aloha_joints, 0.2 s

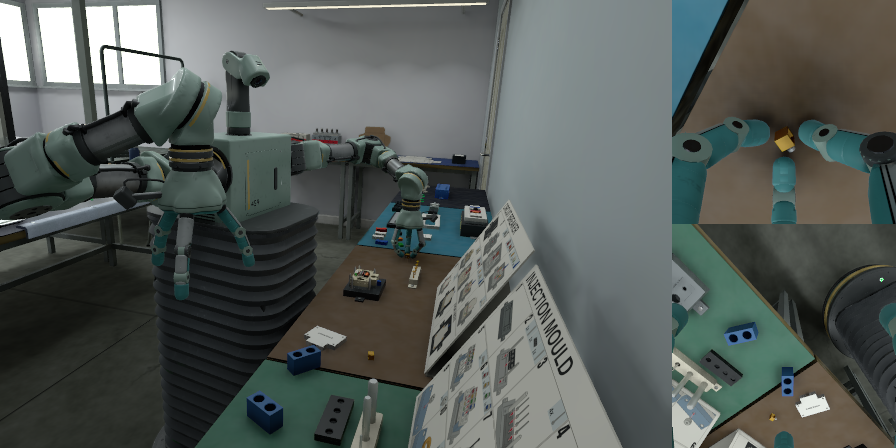R joints 155 85 -127 114 -136 150 29, 314 -477 241, 0 0 -100, -49 87 0, 142, tips 0 -82 147, 71 41 147, -71 41 147. L joints 100 74 -115 116 -120 89 0, 392 402 18, 0 0 -100, 96 -26 0, 26, tips 0 21 146, 18 -11 146, -18 -10 147. Torso joints 315. Base. Camera 763 -942 485, -41 87 -26, 90 44 4
[1.747, 1.284, -2.004, 2.017, -2.100, 1.559, 0.007, 0.18, 0.000, 0.021, 0.146, 0.018, -0.011, 0.146, -0.018, -0.010, 0.147, 2.707, 1.492, -2.210, 1.993, -2.368, 2.618, 0.513, 1.00, 0.000, -0.082, 0.147, 0.071, 0.041, 0.147, -0.071, 0.041, 0.147, 0.315, 0.000, 0.000, 0.000]

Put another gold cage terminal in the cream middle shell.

[1.748, 1.284, -2.004, 2.017, -2.100, 1.559, 0.007, 0.13, 0.000, 0.017, 0.146, 0.014, -0.009, 0.146, -0.014, -0.008, 0.147, 2.707, 1.492, -2.210, 1.993, -2.368, 2.618, 0.513, 1.00, 0.000, -0.082, 0.147, 0.071, 0.041, 0.147, -0.071, 0.041, 0.147, 0.315, 0.000, 0.000, 0.000]
